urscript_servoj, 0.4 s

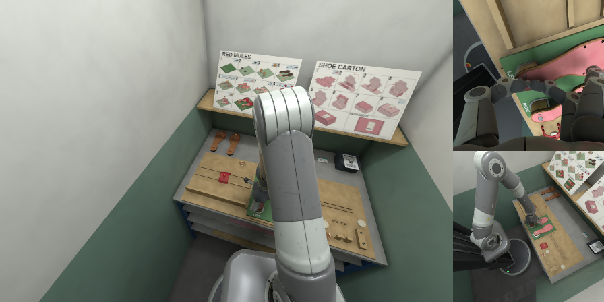R joints -26 37 -18 130 34 20 -2, 446 61 871, 0 0 -100, 87 -49 0, 5, tips 0 -16 157, 30 114 166, 0 12 159, -30 114 166. Torso joints 841. Base. Camera 18 168 1710, 67 10 -73, 15 -99 0
servoj([-0.4540, 0.6508, -0.3210, 2.2733, 0.5902, 0.3569, -0.0414])
rq_move(246)
set_thumb([0.000, -0.016, 0.157])
set_index([0.030, 0.114, 0.166])
set_middle([0.000, 0.012, 0.159])
set_ring([-0.030, 0.114, 0.166])
set_torso([0.841])
set_base([0.000, 0.000, 0.0000])

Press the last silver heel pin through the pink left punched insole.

servoj([-0.4279, 0.6811, -0.2918, 2.2631, 0.6144, 0.3291, -0.0512])
rq_move(255)
set_thumb([0.000, -0.014, 0.157])
set_index([0.030, 0.114, 0.165])
set_middle([0.000, 0.006, 0.158])
set_ring([-0.030, 0.113, 0.165])
set_torso([0.840])
set_base([0.000, 0.000, -0.0002])
